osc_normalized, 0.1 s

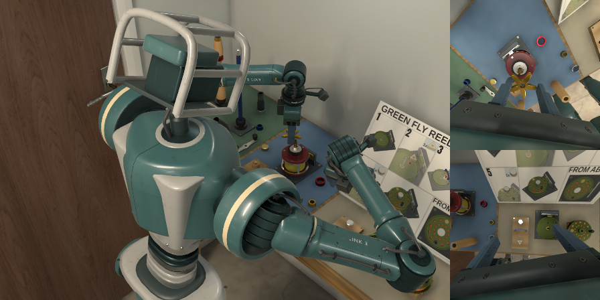R 436 -153 202, 39 8 -92, 26 -97 3, 110. L 519 154 158, -2 0 -100, -76 -65 2, 49. Base. Camera -523 -843 1336, 47 60 -65, 76 -65 -4

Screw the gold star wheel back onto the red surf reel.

[0.000, 0.000, 0.000, 0.000, 0.000, 0.000, -0.99, 0.019, -0.003, -0.017, -0.004, -0.007, 0.035, 0.28, 0.000, 0.000, 0.000]
